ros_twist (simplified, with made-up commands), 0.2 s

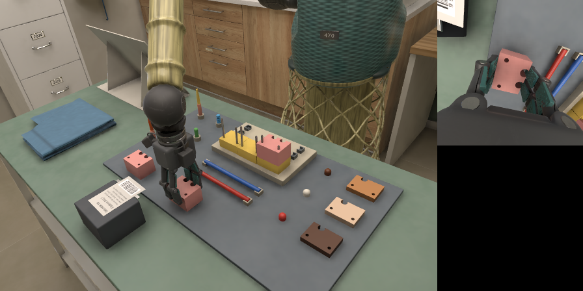R 856 -193 59, -1 0 -100, -96 29 1, 54. Base. Camera 1342 215 618, -70 -42 -58, -45 89 -10

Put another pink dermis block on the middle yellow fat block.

twist: {linear: {x: -0.087, y: 0.039, z: 0.102}, angular: {x: 0.00, y: 0.00, z: 0.00}}
gripper: {position: 0.044}
cmd_vel: {linear: {x: 0.000, y: 0.000}, angular: {z: 0.00}}
